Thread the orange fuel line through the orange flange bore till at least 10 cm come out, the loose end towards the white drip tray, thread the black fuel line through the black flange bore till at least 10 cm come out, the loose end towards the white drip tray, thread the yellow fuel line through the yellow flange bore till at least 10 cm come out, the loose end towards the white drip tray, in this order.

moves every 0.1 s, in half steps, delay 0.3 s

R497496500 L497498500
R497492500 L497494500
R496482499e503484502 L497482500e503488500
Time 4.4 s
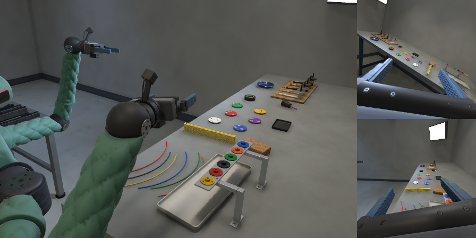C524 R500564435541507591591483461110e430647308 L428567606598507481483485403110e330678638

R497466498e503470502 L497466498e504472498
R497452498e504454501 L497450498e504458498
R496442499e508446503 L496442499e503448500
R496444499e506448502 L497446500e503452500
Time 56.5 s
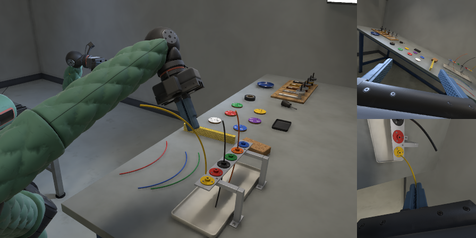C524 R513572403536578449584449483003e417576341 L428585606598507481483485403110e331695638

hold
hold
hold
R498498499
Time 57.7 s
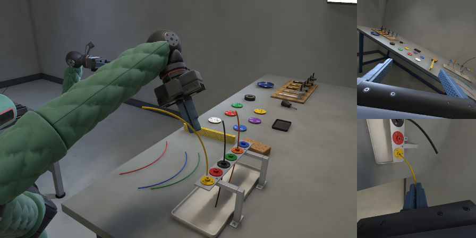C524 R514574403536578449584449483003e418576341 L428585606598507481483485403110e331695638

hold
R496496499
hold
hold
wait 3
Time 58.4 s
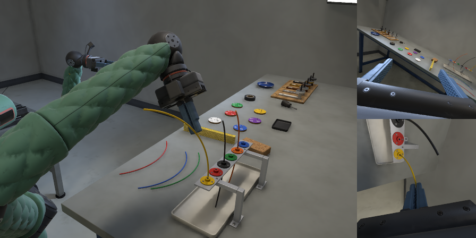C524 R514574403536578449584449483003e418576341 L428585606598507481483485403110e330695638

R498500499
R498502499
R496504499
R496506499
R496508499
R497510500
R497510500
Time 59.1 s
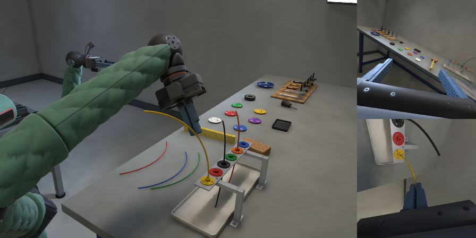C524 R514575403536578449584449483003e418577340 L428585606598507481483485403110e330695638

R497506500
hold
hold
hold
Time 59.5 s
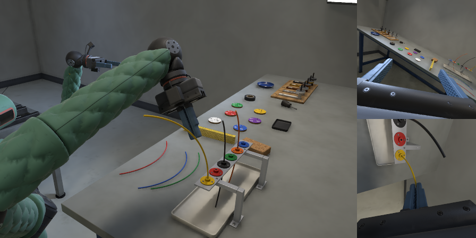C524 R514578403536578449584449483003e419578339 L428585606598507481483485403110e330695638

R500500500497496500500
R503506502492492501500
R507514505488488503500
R509518509484484506500
R510524510480480508500
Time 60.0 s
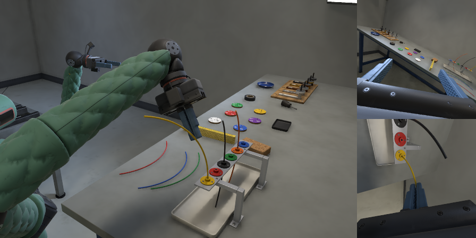C524 R515579403537577448585449485003e419578339 L428585606598507481483485403110e330695638

R513528509477476508500
R511532508476474510500
R511532508476472510500
R509532509477472511500
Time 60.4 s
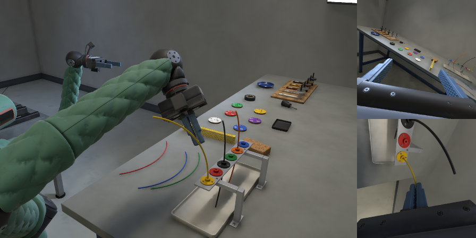C524 R517584405540572443588452501003e420578340 L428585606598507481483485403110e330695638

R507532507479472512500
R508532506481472513500
R507532505481470513500
R504534505481470513500
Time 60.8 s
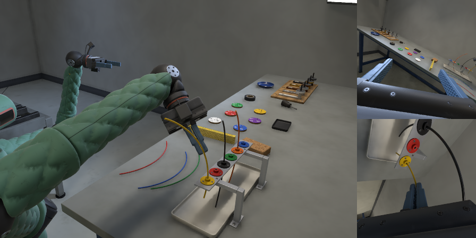C524 R520591407546566440589461526003e422580339 L428585606598507481483485403110e331695638

R505534503482470514500
R503532502485470514500
R500532503485470514500
R499528502488474513500
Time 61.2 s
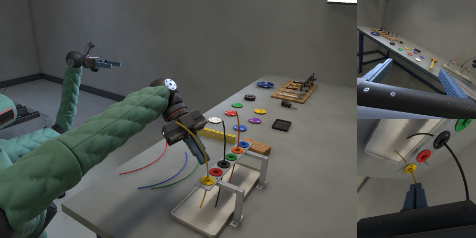C524 R522598408552562442584475549003e423583337 L428585606598507481483485403110e330695638

R499520502492480511500
R498516499494486508500
R498510499497490505500
R497504500498494503500
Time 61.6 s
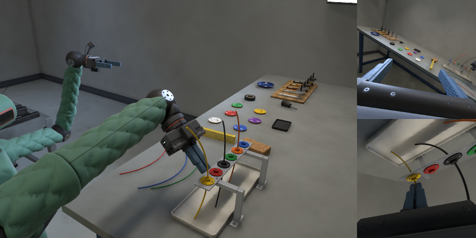C524 R522605408557562447574488566003e423587333 L428585606598507481483485403110e330695638

hold
hold
hold
R497498500500500500517
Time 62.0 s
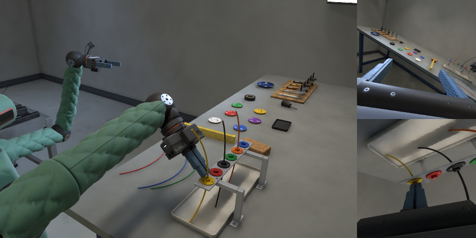C524 R523607408558563448570493571003e423590331 L428585606598507481483485403110e330696638

hold
hold
hold
hold
hold
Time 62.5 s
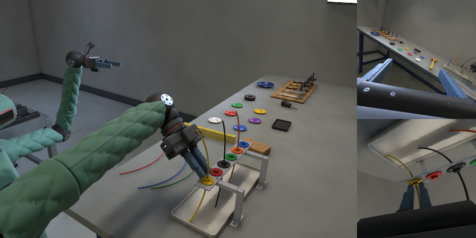C524 R523607408558563448570493571020e423589331 L428585606598507481483485403110e330696638

R488486506500500500506
R473470520
R456452535501500498510
R445440547
R438432552500500500510
